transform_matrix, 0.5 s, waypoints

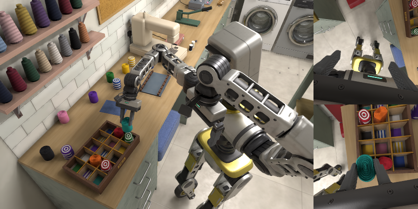R 374 -291 177, 36 31 -88, 65 -76 -1, 35. L 267 83 482, 0 0 -100, 0 -100 0, 110. Base. Camera 582 379 993, -34 -61 -71, -88 48 1
right matrix: 0.676 0.646 0.356 0.374 0.566 -0.764 0.311 -0.291 0.473 -0.009 -0.881 0.177; gripper: 0.035
left matrix: 1.000 0.001 0.001 0.267 0.001 -1.000 0.000 0.083 0.001 0.000 -1.000 0.482; gripper: 0.110
base: 0.000 0.000 0.000

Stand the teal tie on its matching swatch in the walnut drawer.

right matrix: 0.816 0.363 0.450 0.480 0.323 -0.932 0.167 -0.228 0.480 0.009 -0.877 0.182
left matrix: 1.000 0.001 0.000 0.267 0.001 -1.000 -0.001 0.083 0.000 0.001 -1.000 0.482
